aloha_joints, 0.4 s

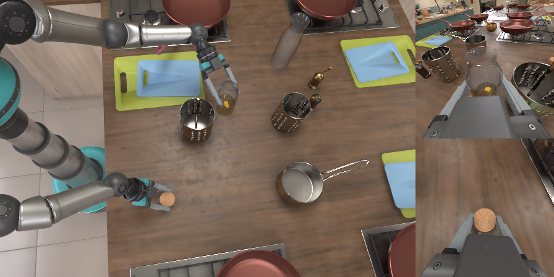R joints 68 -1 -118 61 -140 34 -110, 496 121 18, 50 30 -81, 51 -86 -1, 50. L joints 11 42 29 53 90 -65 -80, 456 513 138, 83 -30 -47, -34 -94 0, 68. Torso joints 439. Camera 640 41 1014, -16 32 -93, 80 59 7
[0.189, 0.739, 0.506, 0.922, 1.568, -1.139, -1.396, 0.84, 1.180, -0.025, -2.065, 1.061, -2.436, 0.592, -1.917, 0.62, 0.439]

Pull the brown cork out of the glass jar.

[0.277, 0.716, 0.482, 0.714, 1.571, -1.128, -1.572, 0.72, 1.178, -0.027, -2.065, 1.058, -2.437, 0.591, -1.916, 0.50, 0.439]
